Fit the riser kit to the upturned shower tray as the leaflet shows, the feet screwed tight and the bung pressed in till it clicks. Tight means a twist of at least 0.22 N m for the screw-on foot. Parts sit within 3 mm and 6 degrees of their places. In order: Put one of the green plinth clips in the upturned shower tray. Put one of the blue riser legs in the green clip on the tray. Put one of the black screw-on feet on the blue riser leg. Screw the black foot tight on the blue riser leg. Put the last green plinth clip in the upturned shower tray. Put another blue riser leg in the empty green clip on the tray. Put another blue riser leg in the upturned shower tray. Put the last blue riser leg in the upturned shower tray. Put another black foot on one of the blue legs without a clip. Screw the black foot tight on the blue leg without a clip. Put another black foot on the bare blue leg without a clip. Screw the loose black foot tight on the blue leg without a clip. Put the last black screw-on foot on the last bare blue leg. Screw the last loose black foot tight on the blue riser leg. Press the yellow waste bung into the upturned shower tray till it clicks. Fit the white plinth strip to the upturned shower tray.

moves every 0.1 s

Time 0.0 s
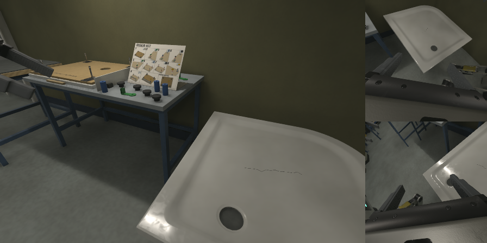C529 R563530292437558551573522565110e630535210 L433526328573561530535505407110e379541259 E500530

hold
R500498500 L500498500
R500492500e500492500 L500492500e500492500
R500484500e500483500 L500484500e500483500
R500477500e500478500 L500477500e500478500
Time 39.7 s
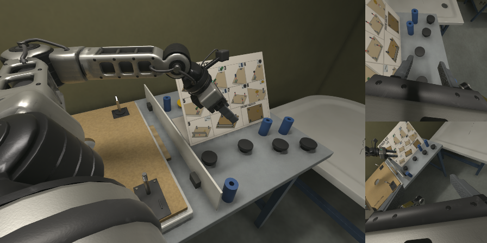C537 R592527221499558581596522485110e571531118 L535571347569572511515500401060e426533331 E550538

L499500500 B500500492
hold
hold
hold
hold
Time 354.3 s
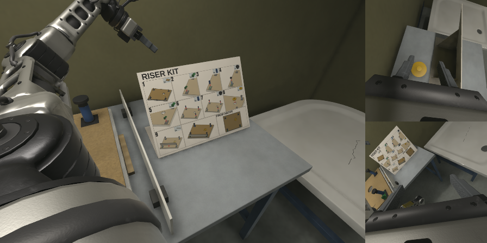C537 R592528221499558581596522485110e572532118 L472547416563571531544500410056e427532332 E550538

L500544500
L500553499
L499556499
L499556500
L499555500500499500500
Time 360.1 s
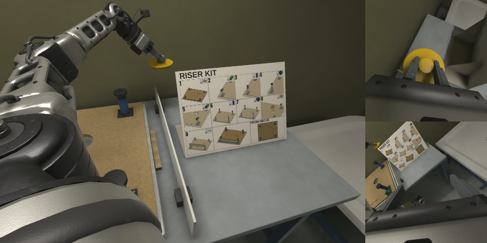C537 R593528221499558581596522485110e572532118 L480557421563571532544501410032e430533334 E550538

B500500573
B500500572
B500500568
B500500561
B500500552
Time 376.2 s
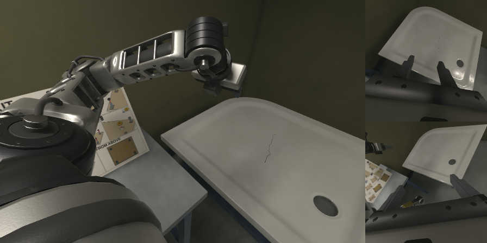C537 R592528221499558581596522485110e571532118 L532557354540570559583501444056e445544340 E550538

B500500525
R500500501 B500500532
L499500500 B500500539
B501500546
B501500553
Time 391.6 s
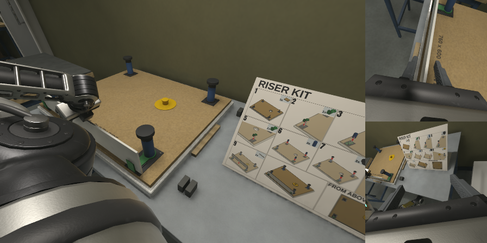C537 R592526221499558581596522485110e572532118 L406590365442571540557500582040e399517293 E550538

hold
hold
L500493500
L500484500
L501471499
L503462498
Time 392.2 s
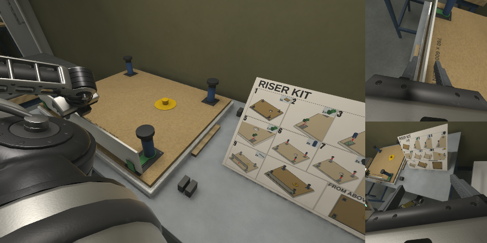C537 R592526221499558581596522485110e572532118 L406583365442571540557500582040e399515290 E550538

L509457494
L514457490
L512465491
L509476494
L505488497
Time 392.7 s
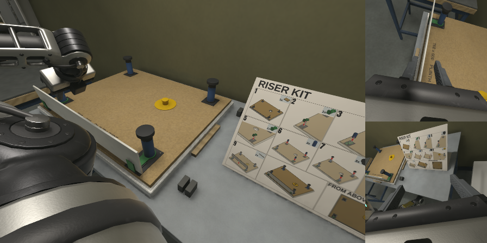C537 R592526221499558581596522485110e572532118 L412563361442571540557500582040e398511285 E550538

hold
hold
hold
hold
hold
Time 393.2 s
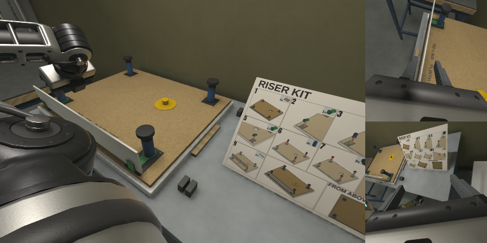C537 R592526221499558581596522485110e572532118 L412562361442571540557500582040e398511284 E550538

hold
hold
hold
hold
hold
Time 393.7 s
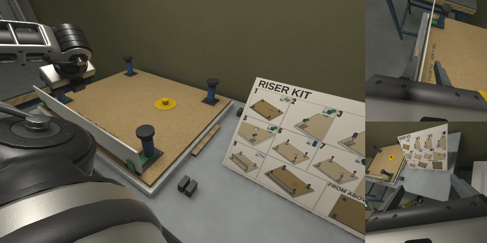C537 R592526221499558581596522485110e572532118 L412562361442571540557500582040e398511284 E550538

done
